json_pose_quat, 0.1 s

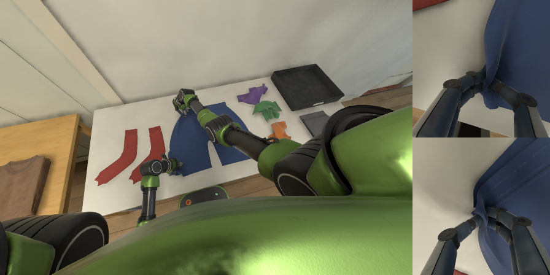R 709 -2 19, 0 0 -100, -65 -76 0, 1, tips 0 -4 145, 12 15 147, -12 14 147. L 317 113 17, 0 0 -100, 34 -94 0, 0, tips 0 19 144, 12 1 145, -12 1 144. Base. Camera 91 -16 845, 42 -12 -90, -26 -97 0
{"right": {"position": [0.709, -0.002, 0.019], "rotation": [0.000, 0.938, -0.346, -0.002], "gripper": 0.001, "thumb": [0.000, -0.004, 0.145], "index": [0.012, 0.015, 0.147], "middle": [-0.012, 0.014, 0.147]}, "left": {"position": [0.317, 0.113, 0.017], "rotation": [0.001, -0.985, -0.172, -0.002], "gripper": 0.000, "thumb": [0.000, 0.019, 0.144], "index": [0.012, 0.001, 0.145], "middle": [-0.012, 0.001, 0.144]}, "base": [0.000, 0.000, 0.000]}

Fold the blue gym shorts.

{"right": {"position": [0.708, -0.005, 0.025], "gripper": 0.000, "thumb": [0.000, 0.019, 0.131], "index": [0.012, -0.005, 0.138], "middle": [-0.012, -0.008, 0.138]}, "left": {"position": [0.316, 0.110, 0.033], "rotation": [0.004, -0.985, -0.171, 0.001], "thumb": [0.000, -0.003, 0.134], "index": [0.012, 0.017, 0.136], "middle": [-0.012, 0.013, 0.138]}}
